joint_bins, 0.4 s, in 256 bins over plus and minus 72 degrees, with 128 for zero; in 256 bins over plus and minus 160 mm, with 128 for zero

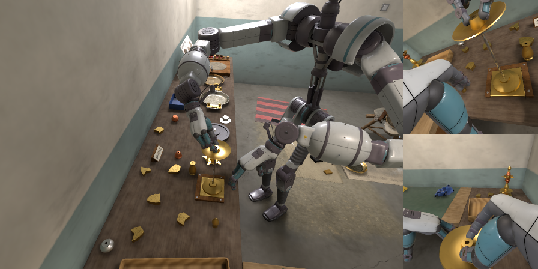R joints 92 20 -96 76 125 -38 -8, 709 188 261, -41 40 -82, 61 79 8, 9, tips 25 35 153, 26 74 155, 9 56 78. L joints 43 63 -50 119 34 -65 54, 605 300 143, 0 0 -100, -100 0 0, 119, tips 22 14 152, 30 -130 154, 6 -130 154. Torso joints 550. Base. Camera 1062 763 839, -36 -70 -61, -90 43 4

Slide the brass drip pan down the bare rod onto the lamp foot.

126 128 129 127 128 129 126 0 128 128 128 128 128 128 128 128 128 128 128 128 128 128 128 128 255 128 128 128 128 128 128 128 128 128 128 128 128 128
